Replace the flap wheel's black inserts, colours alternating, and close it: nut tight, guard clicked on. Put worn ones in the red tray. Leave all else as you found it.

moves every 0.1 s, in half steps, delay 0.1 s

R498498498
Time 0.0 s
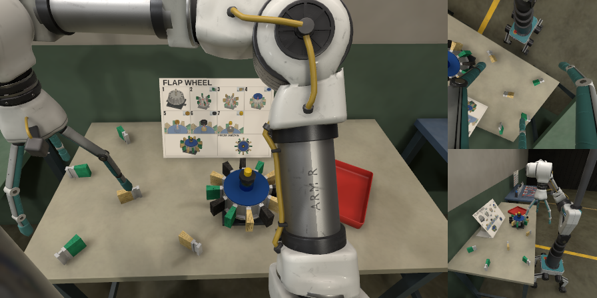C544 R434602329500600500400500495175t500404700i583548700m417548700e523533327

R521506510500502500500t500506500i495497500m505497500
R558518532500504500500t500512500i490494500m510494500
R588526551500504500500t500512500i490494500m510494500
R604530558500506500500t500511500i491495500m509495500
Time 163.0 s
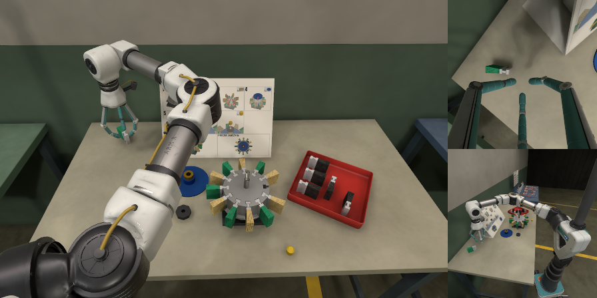C544 R410664445495600508533510406033t500477700i520512700m480511699e486593386

R441512599510442502500
R460508568508460501500
hold
hold
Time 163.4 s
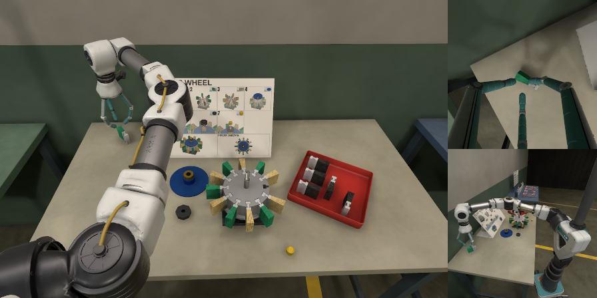C544 R399667463491599510563514423033t500477700i520512700m480511699e468597390

hold
hold
R496514500t500498500i501501500m498501500
R493532502
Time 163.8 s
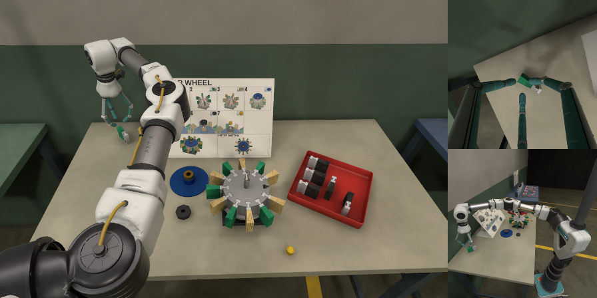C544 R398667464490599512564515425033t500477700i520512700m480511699e468597390

R493546502t500498500
R496548500
R499548497
R501544498
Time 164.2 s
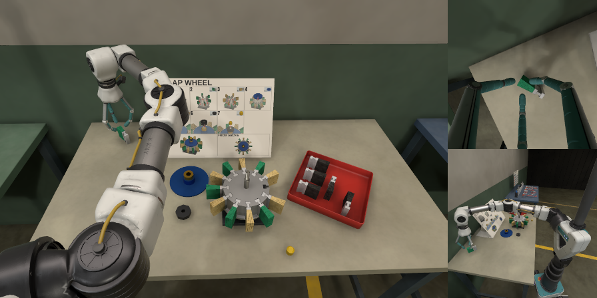C544 R397674464490599512564515425037t500475700i521512700m478512699e467601391

R501530498
hold
hold
hold
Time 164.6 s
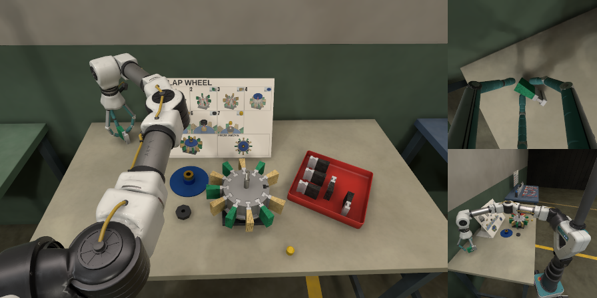C544 R398681465490599512564515425037t500475700i521512700m478512699e467604391

hold
Rt500510500i490494500m510494500
hold
hold
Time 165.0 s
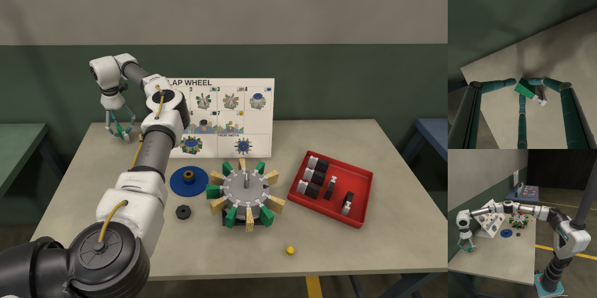C544 R398681465490599512564515425033t500477700i520511700m480511699e467604391

Rm504498500
Rt500503499i495497498m506497499
Rt500504499i493496498m509496498
Rt500505499i491495497m511495497
Rt500506498i489495496m512494496
Rt500507498i487495495m513493495
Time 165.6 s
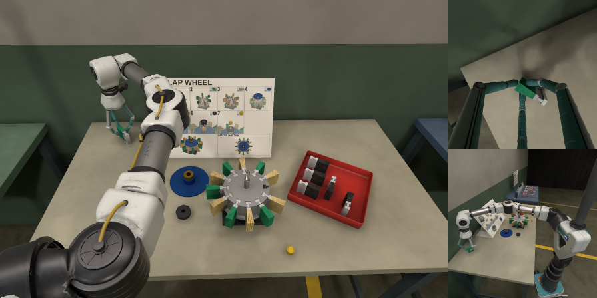C544 R398681465490599512564515425018t500484700i514507700m487507700e467604391

Ri485494495m514493495
hold
hold
R500464496
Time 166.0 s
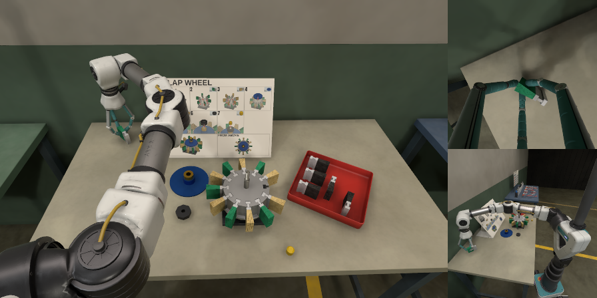C544 R398681465490599512564515425017t500484700i513507700m487507700e467604391

R500432496501500503500
R503406488501502503500
R512406475500506500500e523452492
R530426445498518499500
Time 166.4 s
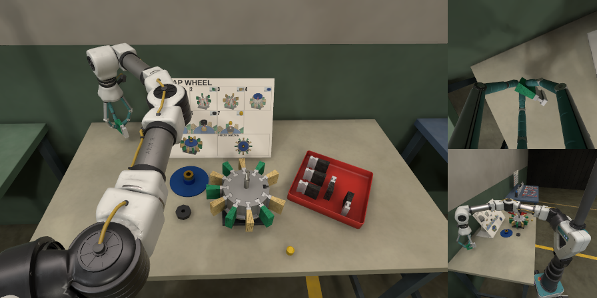C544 R398669464489599512564517425017t500484700i513507700m487507700e468600391

R551452415498532499500
R564470394498540499500
R569476385500544500500
R567480385498544499500
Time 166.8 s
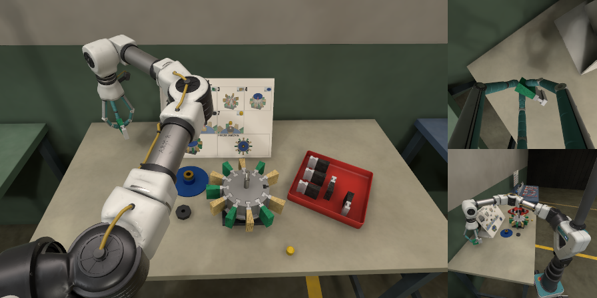C544 R406661452491599514551517415017t500484700i513507700m487507700e483592387

R567480385497544501500
R570480388497544501500
R575480392498544499500e586490450
R587478401496544499500
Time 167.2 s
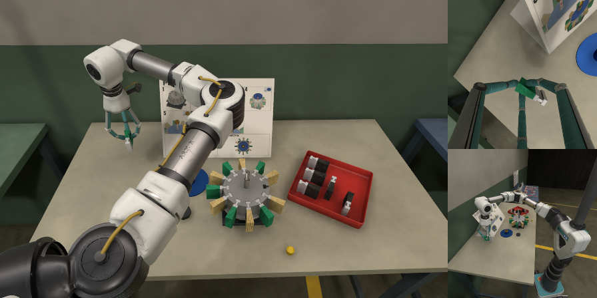C544 R420658430495598517522517404017t500484700i513507700m487507700e502590379

R597478414496544499500
R609480431496544499500
R616480447498544499500
R622480458498544499500
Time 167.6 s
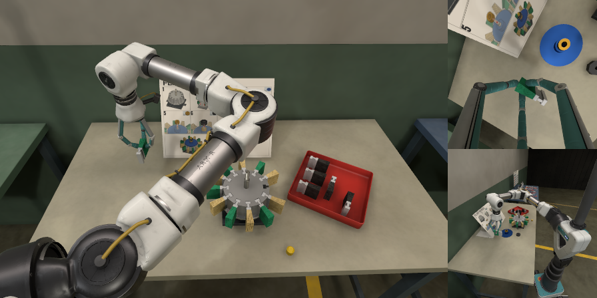C544 R439654415500599517495517402017t500484700i513507700m487507700e518590368

R625480466498544499500
R626482470498544499500
R625482472498544499500
R626484475498544499500
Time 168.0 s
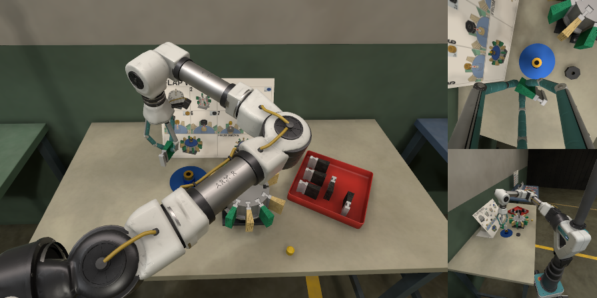C544 R462651409503599516468516407017t500484700i513507700m487507700e533595355

R627486479498544499500
R628488486499544497500
R628490491499544497500
R629492495501544498500
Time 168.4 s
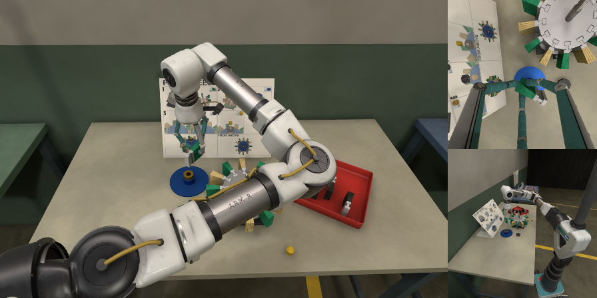C544 R486649406507599514444515419017t500484700i513507700m487507700e543602340

R630494498501544498500e528536440
R630494498501544498500e521534446
R628494497498544499500e516532455
R628494493500544500500e513528456
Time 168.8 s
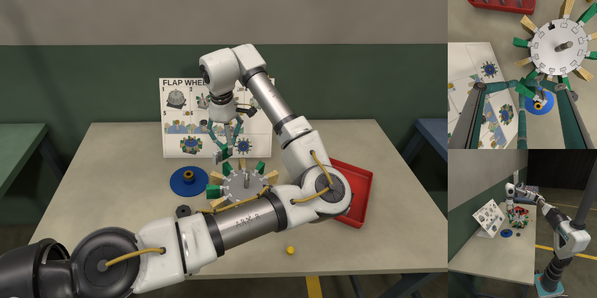C544 R510649406510599511424515437017t500484700i513507700m487507700e548608330

R624494485501544498500e511530457
R613496465501544498500e515524452
R597496446501544498500e515518441
R579498426501544498500e519506426
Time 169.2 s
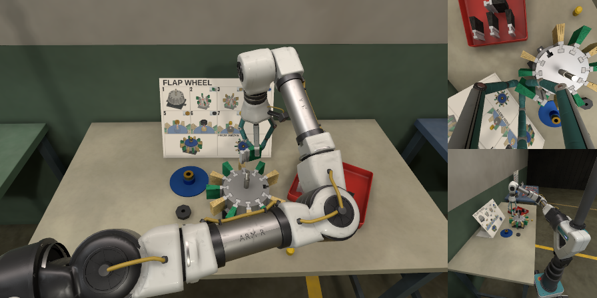C544 R532648402512599508409514461017t500484700i513507700m487507700e550613322

R564494414501544498500e517496419
R554496407499544497500
R547498413499542497500
R535516432500532500500e506482425
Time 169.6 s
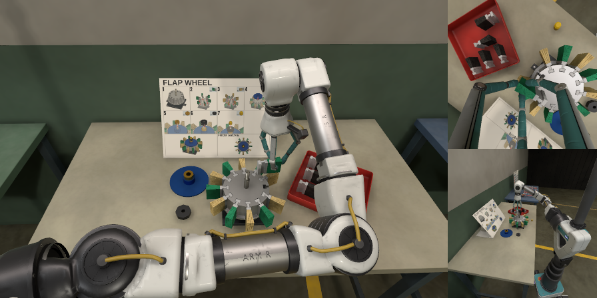C544 R545648387515599504402515487017t500484700i513507700m487507700e553614307

R522530455500520500500e504476435
R509526478e502482462
Re500490483
R499502497
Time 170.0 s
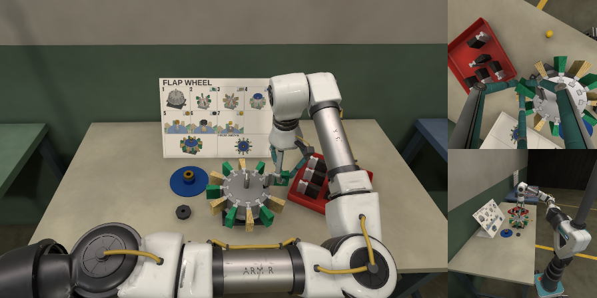C544 R549653380516599502401516499017t500484700i513507700m487507700e554611296

hold
R499496497
hold
R498500499
R498504499e500492494
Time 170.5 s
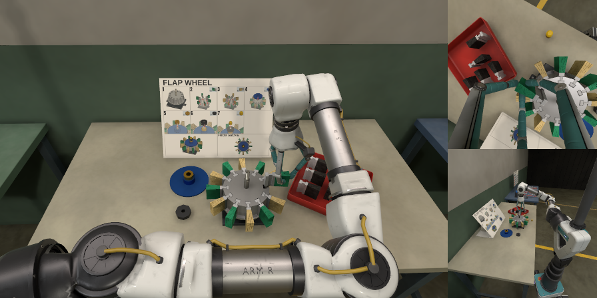C544 R549653379515599502401515499017t500484700i513507700m487507700e554611295

R499508497e500488494
R499506497e500488494
R499506497e500488494
Re500486496
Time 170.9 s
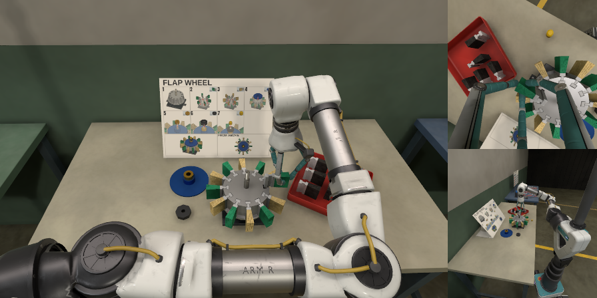C544 R549655380515599502401515499017t500484700i513507700m487507700e554609294

R497502497e499480491
R498500495e499482491
R497502497e499482491
R499502497e500486496
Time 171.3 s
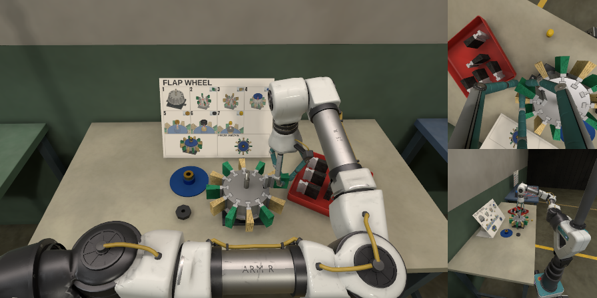C544 R549656379515599502401516499017t500484700i513507700m487507700e554606293

Re500488496
hold
R499498497
hold
